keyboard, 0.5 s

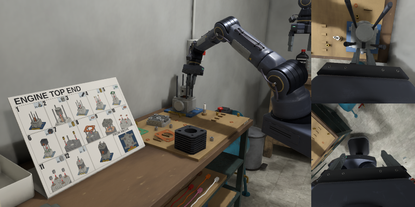R 726 88 1335, 0 100 0, 96 0 29, 110. L 190 304 1424, -20 94 -28, -80 0 60, 19. Base. Camera 1298, 0 27 96, 100 0 0

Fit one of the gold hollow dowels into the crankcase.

L> d2 w3 x19
